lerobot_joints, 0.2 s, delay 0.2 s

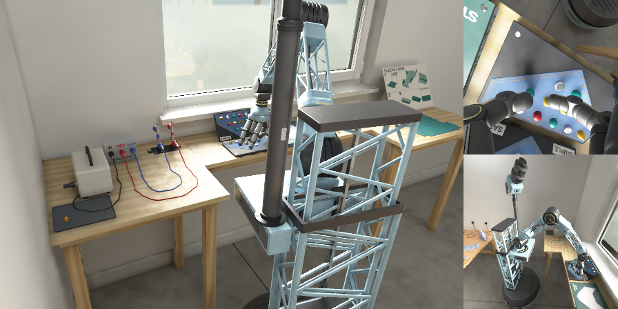R joints 18 37 13 104 -8 42 -128, 703 -75 36, -3 5 -100, -61 79 6, 20, tips 0 -23 158, 30 113 166, 0 20 160, -30 112 166. Torso joints 479. Base. Camera -785 579 773, 84 -29 -46, -31 -95 3
{"j1.pos": 18.0, "j2.pos": 37.5, "j3.pos": 13.3, "j4.pos": 104.1, "j5.pos": -7.9, "j6.pos": 41.7, "j7.pos": -128.5, "grip.pos": 13, "thumb_x.pos": 0.0, "thumb_y.pos": -23.0, "thumb_z.pos": 158.0, "index_x.pos": 30.3, "index_y.pos": 113.0, "index_z.pos": 166.2, "middle_x.pos": 0.0, "middle_y.pos": 20.1, "middle_z.pos": 160.2, "ring_x.pos": -30.3, "ring_y.pos": 112.1, "ring_z.pos": 166.4, "t1.pos": 478.6, "forward.pos": 0.0, "left.pos": 0.0, "turn_left.pos": 0.0}

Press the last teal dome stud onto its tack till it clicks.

{"j1.pos": 17.5, "j2.pos": 39.3, "j3.pos": 13.0, "j4.pos": 104.5, "j5.pos": -8.5, "j6.pos": 39.6, "j7.pos": -127.7, "grip.pos": 13, "thumb_x.pos": 0.0, "thumb_y.pos": -23.8, "thumb_z.pos": 158.1, "index_x.pos": 30.3, "index_y.pos": 124.4, "index_z.pos": 157.1, "middle_x.pos": 0.0, "middle_y.pos": 20.4, "middle_z.pos": 160.1, "ring_x.pos": -30.3, "ring_y.pos": 124.6, "ring_z.pos": 156.7, "t1.pos": 478.3, "forward.pos": 0.0, "left.pos": 0.0, "turn_left.pos": 0.0}
